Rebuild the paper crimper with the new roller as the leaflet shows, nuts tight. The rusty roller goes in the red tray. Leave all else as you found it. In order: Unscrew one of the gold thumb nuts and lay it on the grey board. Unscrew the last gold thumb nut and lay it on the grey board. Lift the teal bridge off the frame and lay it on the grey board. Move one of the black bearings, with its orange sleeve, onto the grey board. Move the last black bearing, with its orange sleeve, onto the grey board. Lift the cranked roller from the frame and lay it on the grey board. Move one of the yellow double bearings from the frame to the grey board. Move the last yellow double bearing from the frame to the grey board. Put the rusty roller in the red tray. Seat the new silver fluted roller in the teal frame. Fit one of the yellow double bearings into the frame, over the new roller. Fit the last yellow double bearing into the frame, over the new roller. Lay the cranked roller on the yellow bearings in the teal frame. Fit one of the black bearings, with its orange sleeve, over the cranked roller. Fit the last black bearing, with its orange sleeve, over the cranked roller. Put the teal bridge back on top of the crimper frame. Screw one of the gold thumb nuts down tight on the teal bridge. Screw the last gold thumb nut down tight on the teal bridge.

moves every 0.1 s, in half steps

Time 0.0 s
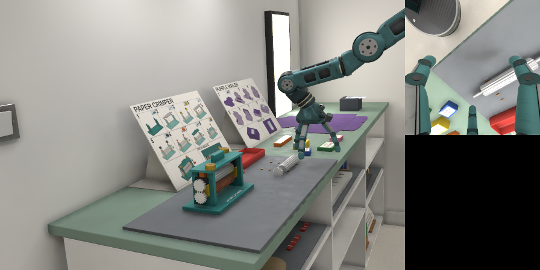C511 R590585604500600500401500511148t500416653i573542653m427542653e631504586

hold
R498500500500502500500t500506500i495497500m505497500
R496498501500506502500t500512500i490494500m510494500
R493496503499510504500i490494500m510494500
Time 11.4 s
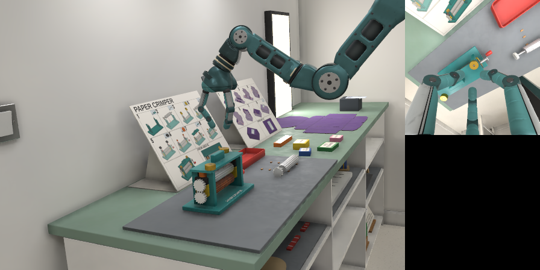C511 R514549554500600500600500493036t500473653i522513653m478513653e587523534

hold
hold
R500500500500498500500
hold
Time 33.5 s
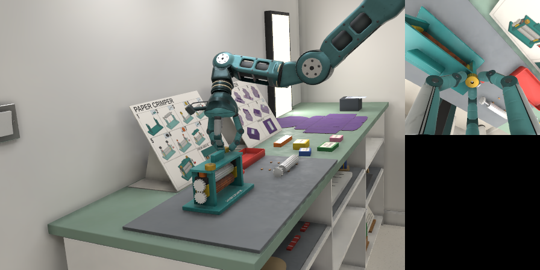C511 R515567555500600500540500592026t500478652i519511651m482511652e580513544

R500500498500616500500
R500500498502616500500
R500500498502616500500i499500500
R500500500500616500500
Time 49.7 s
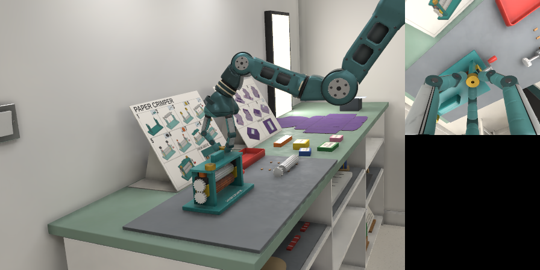C511 R515566555500600500600500492026t500478651i519511652m482510651e593527532

R500500500500492500500t500503499i494496498m506497498
R500500500500454498500t500502499i495497498m504498498
R500500500500412498500t500503499i495497498m505497498
R500500502500390500500t500504499i494496498m506497498
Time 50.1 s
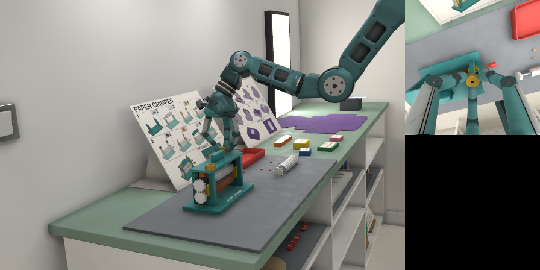C511 R515566555501600501594499533024t500479651i518510651m483510651e591525535

R500500502498386502500t500505498i492495496m507496497
R500500502498388500500t500506498i491495496m508495497
R500500500500386500500t500507497i490494495m509494496
R498500500500386500500t500508497i489493495m510494495
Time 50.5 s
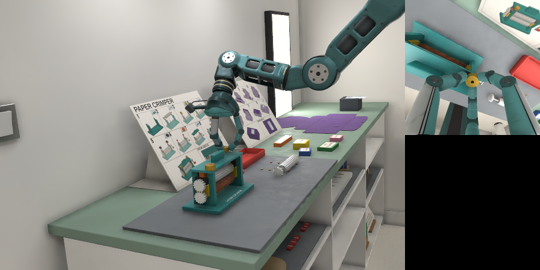C511 R515566555500600501542499591023t500480651i517510651m484509651e583517542

R498500500498394500500t500506497i492495496m508495496
R498498500498430500500t500502499i497498499m503498499
R500498500498478500500t500499500i501500500m499500500
R500500500500538500500t500499500i501501500m499501500
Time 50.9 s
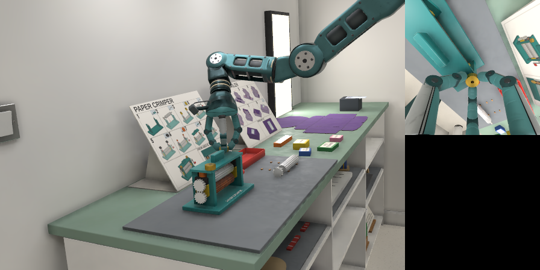C511 R515566555500600500506500600025t500478651i518510652m483510652e576508545

R500500500502586500500
R500500498500612500500
R500500498500616500500
R500500500500616500500
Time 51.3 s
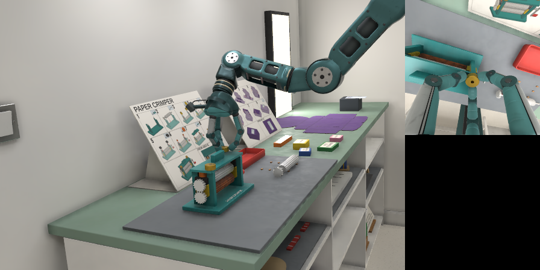C511 R515566555500600500566500575026t500478651i518511652m482510651e585519541

R500500500500614500500
R500500498500616500500
R500500498502608502500t500498501i499500501m498501501
R498500498502570502500t500500501i499499500m501499500
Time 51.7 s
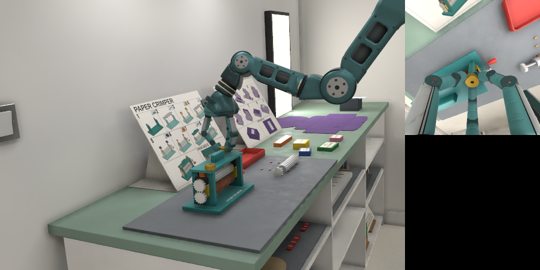C511 R515566555500600500600500497027t500477652i518511652m481511652e592526534

Rt500504498i494496497m507496497
Rt500510496i488493494m512493494
R500500500500492500500t500509496i487493494m512493494
R500500500500462500500t500504499i492496497m507496497
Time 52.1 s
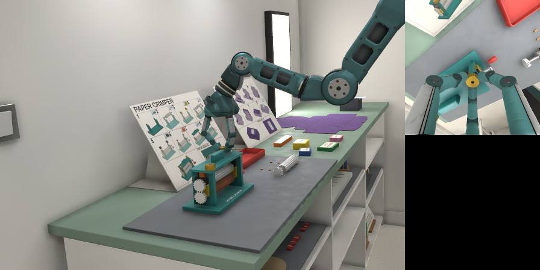C511 R515566555500600500600500497023t500480651i517510651m483510651e593527532

R500500500500430500500
R500500500500412500500
R498500502500408500500t500506498i491495496m507496497
R498500502500406500500t500507497i489494495m509495496
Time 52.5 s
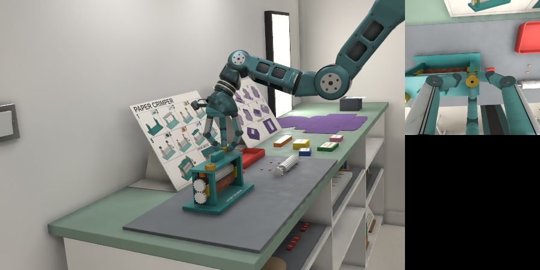C511 R515566555500600501584500554023t500479651i517510651m483510651e590523537

R498498500498414500500i489494494m510494495
R498494500498444500500t500508497
R498492500500476500500
R498492500i488493494
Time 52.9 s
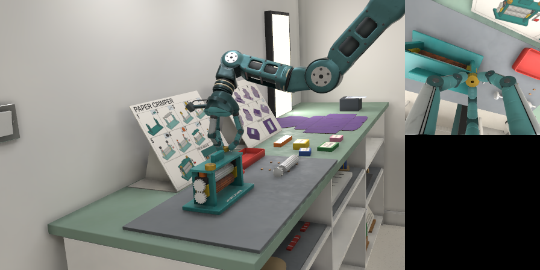C511 R515566555500600500562500579023t500480651i517510652m483510651e585519541

Rm511494494
hold
hold
hold
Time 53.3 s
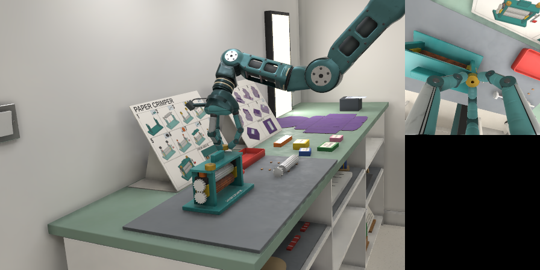C511 R515565555500600501561500579022t500481651i517510652m484510651e585519541

hold
R502492498
R504482499500502500500
R516478499500506500500
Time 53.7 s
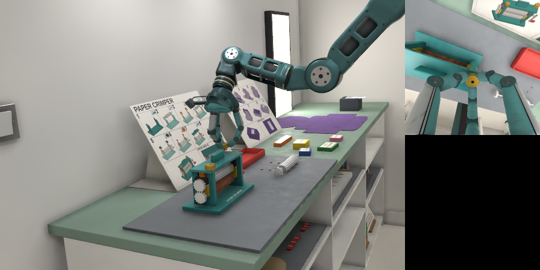C511 R515563555500600501562500578022t500481651i517510652m483510651e585519541

R533480499498510500500
R551488496498516500500
R568500495500520500500
R582520493500526498500
